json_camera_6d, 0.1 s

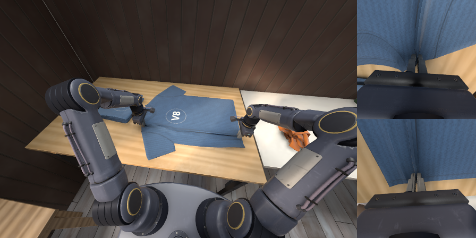R 381 105 749, 0 64 77, 14 -76 63, 4. L -237 39 805, 1 64 77, -14 76 -63, 6. Base. Head 8 50. Camera 656, 0 -64 -77
{"right": {"position": [0.381, 0.105, 0.749], "rotation": [-0.990, -0.107, 0.091, 0.141, -0.762, 0.632], "gripper": 0.004}, "left": {"position": [-0.237, 0.039, 0.805], "rotation": [0.990, 0.104, -0.093, -0.140, 0.763, -0.631], "gripper": 0.006}, "base": [0.000, 0.000, 0.000], "head": [0.141, 0.871]}

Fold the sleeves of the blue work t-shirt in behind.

{"right": {"position": [0.382, 0.107, 0.750], "rotation": [-0.990, -0.107, 0.091, 0.141, -0.760, 0.634], "gripper": 0.000}, "left": {"position": [-0.236, 0.041, 0.807], "rotation": [0.990, 0.104, -0.093, -0.140, 0.760, -0.635], "gripper": 0.007}, "base": [0.000, 0.000, 0.000], "head": [0.138, 0.871]}
